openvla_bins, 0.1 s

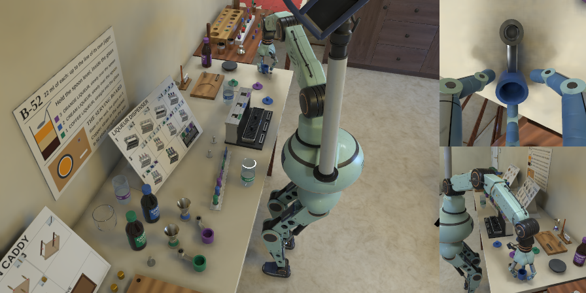R 251 -443 2035, 0 74 68, -98 -14 15, 57, tips 0 -36 147, 31 18 147, -32 18 146. Base. Camera 1094, 0 -73 -68

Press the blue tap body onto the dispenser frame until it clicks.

128 128 128 128 128 128 83 128 128 128 128 128 128 128 128 128 128 128 128
